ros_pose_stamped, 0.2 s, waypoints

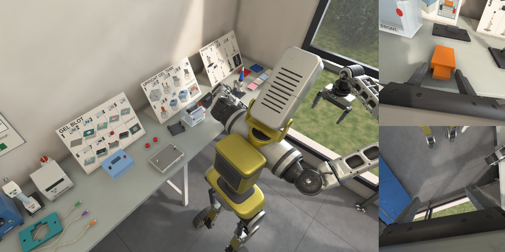R 397 -68 435, 0 0 -100, 0 100 0, 110. L 356 432 19, -11 86 -50, 99 13 0, 66. Base. Camera -511 -281 1163, 39 53 -75, 80 -60 0
right_pose: {position: {x: 0.3975, y: -0.0684, z: 0.4354}, orientation: {x: 0.000, y: 1.000, z: 0.000, w: 0.000}}
right_gripper: {position: 0.1100}
left_pose: {position: {x: 0.3564, y: 0.4320, z: 0.0189}, orientation: {x: -0.571, y: -0.650, z: -0.331, w: 0.376}}
left_gripper: {position: 0.0662}
base: {forward: 0.0000, left: 0.0000, turn_left: 0.000}

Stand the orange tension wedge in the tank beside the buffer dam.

right_pose: {position: {x: 0.3966, y: -0.0679, z: 0.4353}, orientation: {x: 0.000, y: 1.000, z: 0.000, w: 0.000}}
left_pose: {position: {x: 0.3564, y: 0.4320, z: 0.0169}, orientation: {x: -0.573, y: -0.651, z: -0.330, w: 0.373}}
left_gripper: {position: 0.0262}
base: {forward: 0.0004, left: -0.0002, turn_left: 0.000}
